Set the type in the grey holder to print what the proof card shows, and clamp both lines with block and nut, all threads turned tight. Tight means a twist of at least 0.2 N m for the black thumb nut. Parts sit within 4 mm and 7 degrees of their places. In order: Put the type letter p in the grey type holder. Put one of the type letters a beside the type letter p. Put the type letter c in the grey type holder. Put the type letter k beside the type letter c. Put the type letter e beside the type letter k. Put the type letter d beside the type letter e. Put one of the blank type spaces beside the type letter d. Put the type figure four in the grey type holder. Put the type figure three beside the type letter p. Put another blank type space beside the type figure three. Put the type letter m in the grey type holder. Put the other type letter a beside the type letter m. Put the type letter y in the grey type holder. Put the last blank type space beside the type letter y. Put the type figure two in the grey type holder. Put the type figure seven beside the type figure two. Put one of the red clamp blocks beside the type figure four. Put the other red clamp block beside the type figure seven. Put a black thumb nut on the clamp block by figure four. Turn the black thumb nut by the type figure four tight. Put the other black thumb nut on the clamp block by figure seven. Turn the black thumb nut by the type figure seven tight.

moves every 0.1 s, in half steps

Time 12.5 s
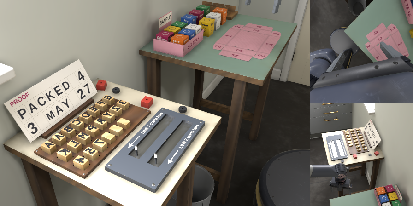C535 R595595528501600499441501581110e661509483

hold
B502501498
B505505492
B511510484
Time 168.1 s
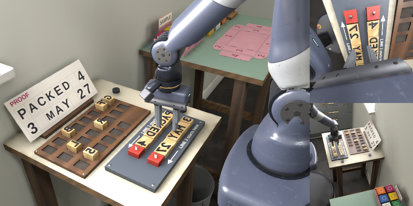C535 R508638416500600499406501534036e553510398

R538500600502478498500
R538500600502478500500
R538502600502478500500
R536504598502478498500
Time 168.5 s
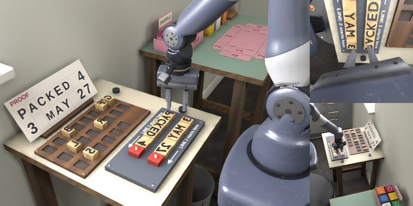C535 R516638437500600499402500518036e555511406

R531512584502482498500
R526522569500484498500
R517524546500490500500
R509520526502494500500
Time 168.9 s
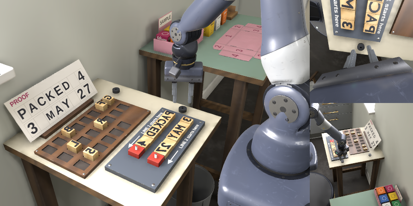C535 R520643450500600499400501508036e553514415

R504510509
hold
hold
R500500500
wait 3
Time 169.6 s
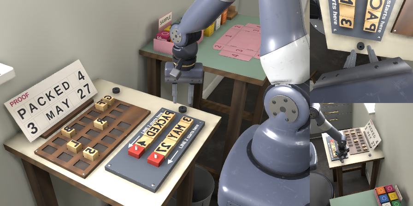C535 R520644451501600500400501507036e552515416

R502516498
R503532497
R503532497
R502526498
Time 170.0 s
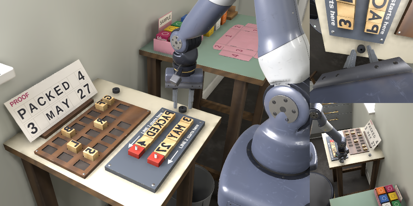C535 R521649450501600500400501508036e549517419

R500516500
R500510500
hold
hold
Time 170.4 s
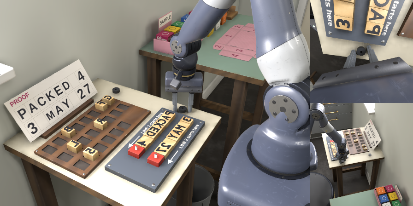C535 R521651450501600500400501508036e547518421

R502500500500500500484
hold
hold
R500498500
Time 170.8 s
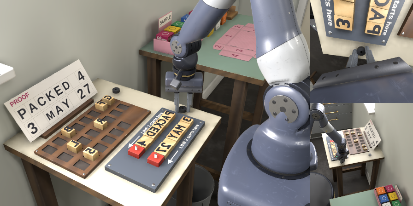C535 R521652450501600500400501508025e547518421

hold
R500498500500500500494
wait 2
R502470500
R501442496500498500500
